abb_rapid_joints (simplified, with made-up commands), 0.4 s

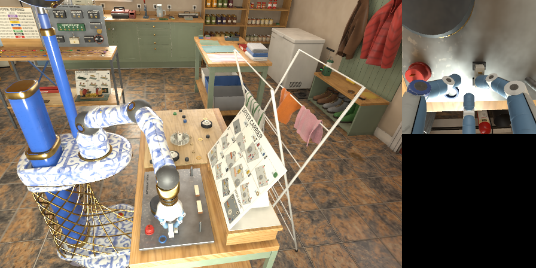R joints 28 62 -53 66 48 73 -47, 413 -473 44, 2 0 -100, 86 -52 1, 25, tips 0 -22 146, 16 10 145, -19 11 146. Torso joints 526. Base. Camera 410 -1040 837, 14 82 -56, 99 -15 4
MoveAbsJ [28.4,61.8,-52.7,65.9,48.2,72.9,-47.0], v10, fine, tool0;
g_MoveTo 25.5;
Set_thumb [0.0,-21.8,146.3];
Set_index [16.2,9.6,144.7];
Set_middle [-18.7,10.7,146.4];
Set_torso [526.4];
Set_base [0.0,0.0,0.0];

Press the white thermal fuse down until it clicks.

MoveAbsJ [26.7,58.8,-53.4,67.0,45.6,74.6,-48.1], v60, fine, tool0;
g_MoveTo 37.0;
Set_thumb [0.0,-23.8,146.3];
Set_index [27.5,15.4,151.2];
Set_middle [-20.7,11.7,146.4];
Set_base [0.1,0.0,0.0];
